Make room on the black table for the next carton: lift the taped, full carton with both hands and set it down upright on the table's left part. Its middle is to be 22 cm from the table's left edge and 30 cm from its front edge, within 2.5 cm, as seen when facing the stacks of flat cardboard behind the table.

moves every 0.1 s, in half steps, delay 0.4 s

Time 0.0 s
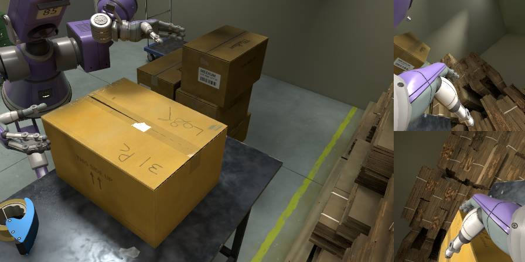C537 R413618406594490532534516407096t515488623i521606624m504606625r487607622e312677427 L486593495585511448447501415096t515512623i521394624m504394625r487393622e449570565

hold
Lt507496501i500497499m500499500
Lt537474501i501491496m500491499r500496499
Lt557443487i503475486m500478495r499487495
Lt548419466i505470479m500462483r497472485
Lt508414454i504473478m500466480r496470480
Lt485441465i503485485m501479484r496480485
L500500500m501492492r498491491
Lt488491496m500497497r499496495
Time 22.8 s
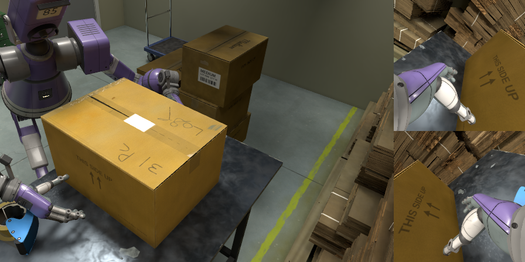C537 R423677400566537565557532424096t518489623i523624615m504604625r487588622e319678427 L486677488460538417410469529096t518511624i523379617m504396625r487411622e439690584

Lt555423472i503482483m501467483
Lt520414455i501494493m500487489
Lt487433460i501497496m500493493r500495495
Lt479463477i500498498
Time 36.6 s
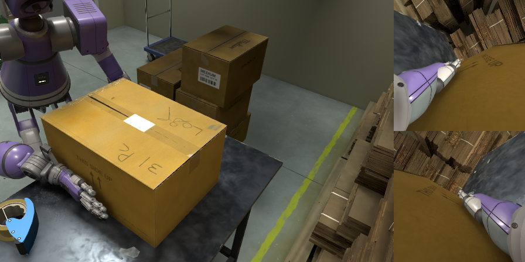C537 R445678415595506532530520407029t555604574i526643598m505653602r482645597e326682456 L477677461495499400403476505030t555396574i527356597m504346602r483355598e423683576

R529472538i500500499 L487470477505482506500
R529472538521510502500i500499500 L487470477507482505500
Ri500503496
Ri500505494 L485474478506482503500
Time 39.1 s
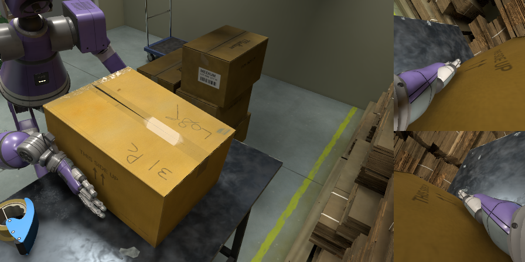C537 R446672413592522533520546413028t555604574i526640602m505653602r482645597e333678450 L479673461494522403415448493030t555396574i527356597m504346602r483355598e434680570

hold
hold
R526490544509514519500i500500499 L485484478511482501500
R526492544512512522500i500500499 L485484478514482504500
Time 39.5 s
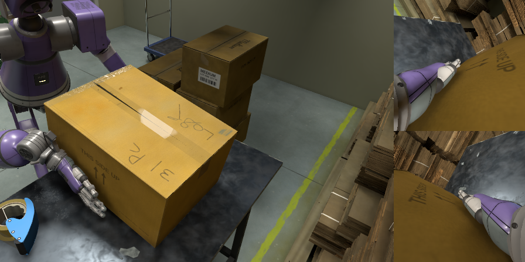C537 R446672413591524535519550416028t555604574i526639602m505653602r482645597e333675446 L479673461493525403417444492030t555396574i527356597m504346602r483355598e436680568

R525492545513512526500i499500500 L484484477518484508500
R525492545515512532500i500503496 L484484477521484511500
R525490545518512535500e557472483 L484482477522484512500e528500423
R523492544518512538500e555462471 L485482478523484514500
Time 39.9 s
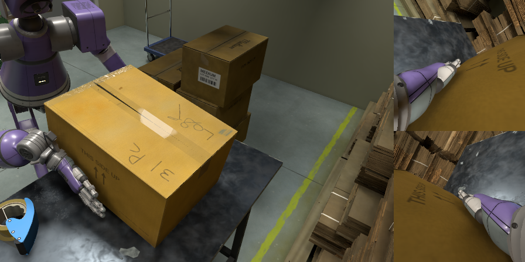C537 R446672413590525535518552417029t555604574i527641600m505653602r482645597e334675446 L479673461493525404418443491030t555396574i527356597m504346602r483355598e436680568

R522492542515512540500 L485486478526484517500
R521492541515512543500i500499500 L485486478527484518500
R519492539512512543500i501503496 L485488481529484517500
R517492536508514541500 L485490481530484516500
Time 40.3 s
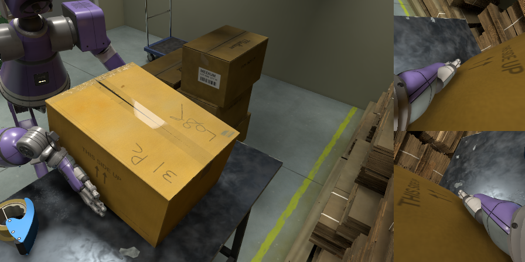C537 R446672415587530540515562423028t555604574i526641601m505653602r482645597e336673443 L478672461489530405423437488030t555396574i527356597m504346602r483355598e439680565

R517494533504514540500 L484494482532484514500
R518494532501514534500e552464485 L485494484531484510500
R520494531497514530500i500503496
Ri500499500 L487498482524486500500
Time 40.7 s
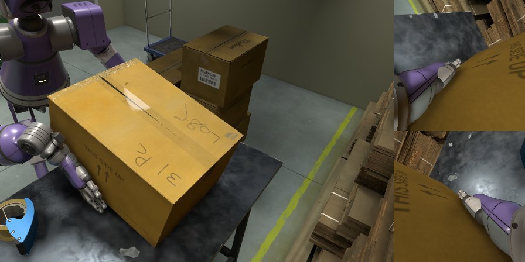C537 R446672417580536548507573433028t555604574i526639602m505653602r482645597e341667438 L478671461484535408432428484030t555396574i527356597m504346602r483355598e442679559

Ri500503496
R520496528 L487500482523486498500
Lm500506506r501506506
Lm499514513r503515514
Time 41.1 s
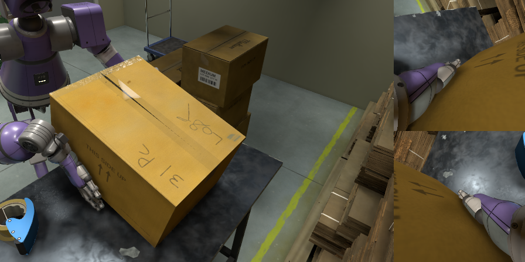C537 R445671417577539551501579438028t555604574i527641601m505653602r482645597e344664436 L478670461482538409437425481030t555396574i527356597m504346602r483355598e444678555

Ri500499500 Lm499517515r503516514
R520496528486512521500i500503496 Lm500518513r502517512
Lm500514508r501518510
Lm500509505r501519509
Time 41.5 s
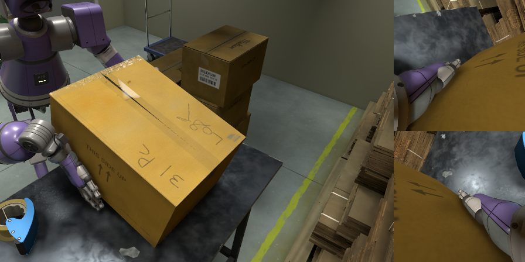C537 R445671418577539551500579439028t555604574i526641601m505653602r482645597e344664436 L478670461482538409437425481028t555396574i527356597m504350606r483359602e444678554

Lm500508503r501519507
Lm500507502r500515504
Ri500499500 Lr500511502
Ri501503496 Lm500505500r500508500
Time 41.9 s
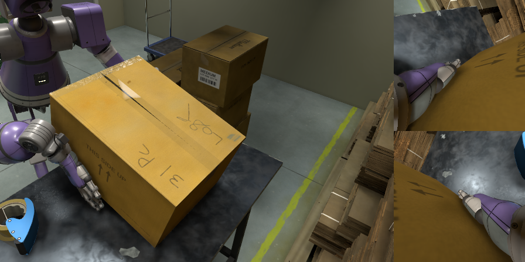C537 R445671418577539551500579438028t555604574i526641601m505653602r482645597e344664436 L478670461482538409437425481018t555396574i527356597m504372622r486383619e444678554

Lm500506500r501507500
Lm500506500r501506499
Ri500503496 Lm500505500r500506499
Rm499492507r501494507 Lr500506498
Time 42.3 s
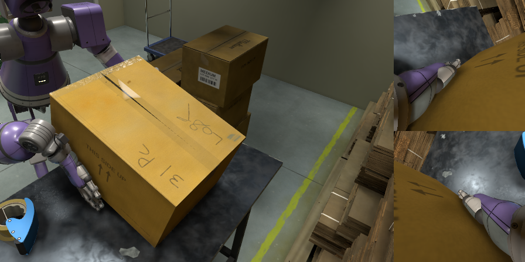C537 R445671418577539551500579438028t555604574i526639602m505653602r482645597e344664436 L478670461482538409437425481014t556397574i527356597m504380624r487402624e444678554

Rm499483515r503484514 Lr500506498
Rm499483514r504484514
Rm500482512r502483512
Rm500481510r500482510
